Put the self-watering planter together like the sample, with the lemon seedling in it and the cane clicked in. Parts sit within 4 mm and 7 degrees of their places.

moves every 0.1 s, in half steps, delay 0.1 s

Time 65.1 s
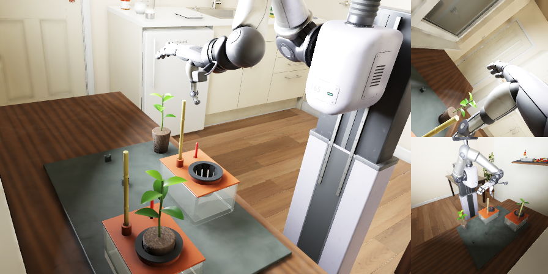C527 R487561431469589534439454564081t513469589i518610590m503611591r490611588e534495463

hold
hold
R502528498
R500558498502500500500
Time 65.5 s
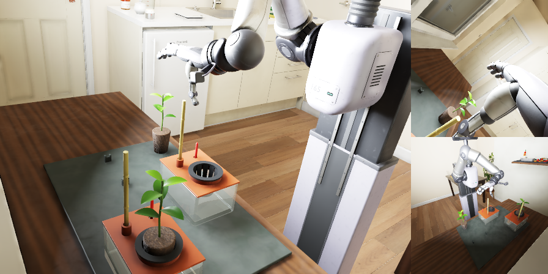C527 R487562431469589534440454565081t513469589i518610590m503611591r490611588e533496462

R500586498
R500596498
R502590498
R502578498
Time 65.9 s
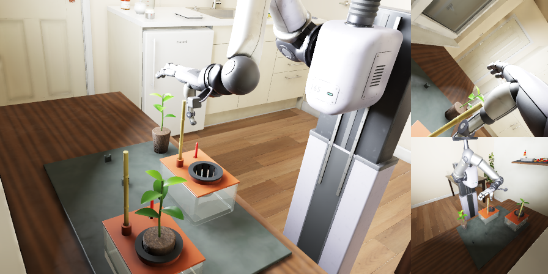C527 R487577430468588535440453565081t513469589i518610590m503611591r490611588e530503457

R502560500
R502548500
R504534501
R504526501
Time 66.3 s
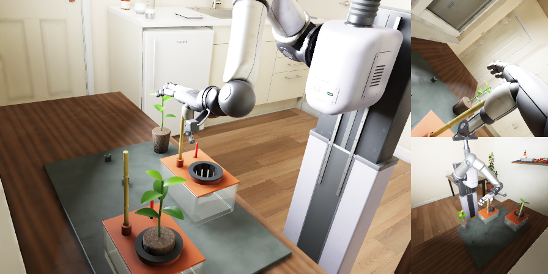C527 R487586430468588535440453565081t513469589i518610590m503611591r490611588e528508454

R504522501
R502524502
R500530502
R498534502
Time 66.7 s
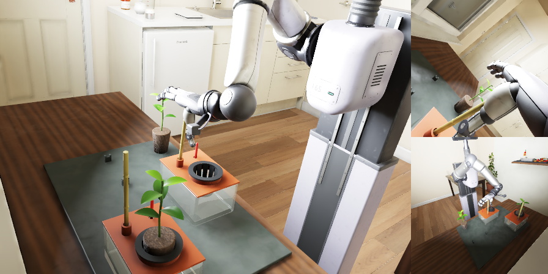C527 R488586431468588534441453566081t513469589i518610590m503611591r490611588e528509454

hold
hold
hold
hold
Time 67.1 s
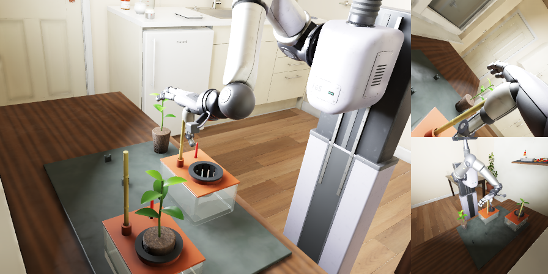C527 R488587431469589533440455566081t513469589i518610590m503611591r490611588e527509454

R500506498
R500476498
R498438500
R500402498
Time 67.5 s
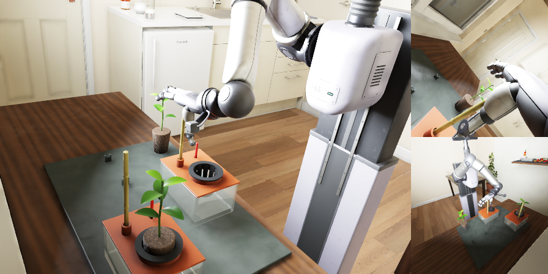C527 R487584430470589534439455565081t513469589i518610590m503611591r490611588e528507456

R504382501
R505382503
R502398502
R502420500
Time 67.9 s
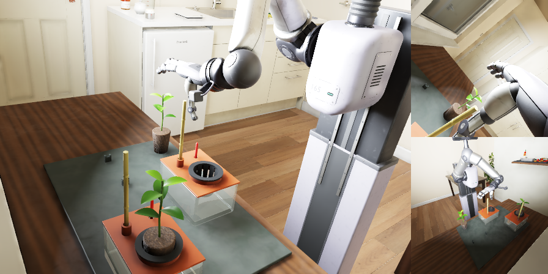C527 R488566431468588535440453565081t513469589i518610590m503611591r490611588e532498461

R502450498
R502474498
hold
R500496500
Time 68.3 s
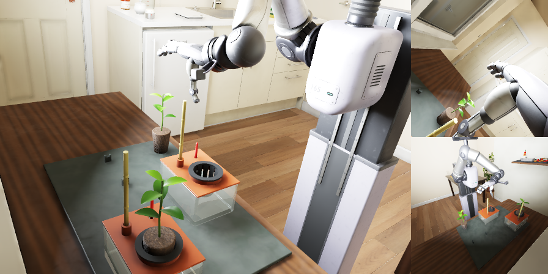C527 R488560431469588535440453565081t513469589i518610590m503611591r490611588e533495463

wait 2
Ri499499501m500499500
Rt500504504i498495505m500484506r500493504
Rt501511509i497487510m500450502r499462509
Rt501516512i496482512m501433482r501431491
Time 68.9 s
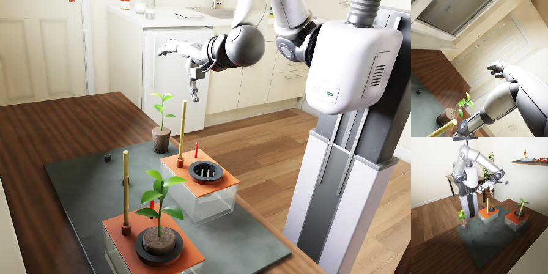C527 R487559431468588535440453565081t513471591i517608593m503602595r490607590e533495463

Rt500516510i497484510m502445467r502434471
Rt500512506m502473471r500461463
Rt499506503i499495502r500487473
Rm500498495r501498490
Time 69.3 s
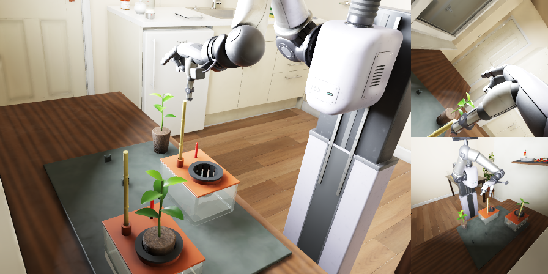C527 R487560431468588535440453565065t513487602i513590603m505539568r490536569e533495463

Rm500499497r501499495
R515496507496506501500t500507502i500490502r500500497
R535490518491512504500e529476507
R558490534482520508500r500500499e546462515
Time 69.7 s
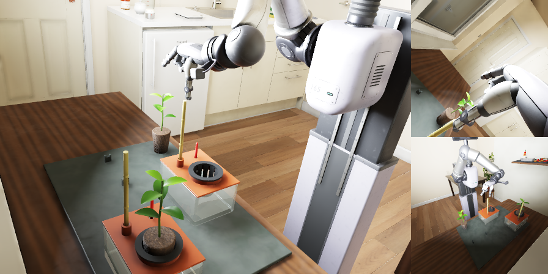C527 R488559431469588534441453566056t513492604i513584605m505537563r491534556e534494464

R580496547477528511500e550456524
R584504554473532512500e542460532
R578508555470534514500t500501500
R564510554470534516500t500502500e518472539
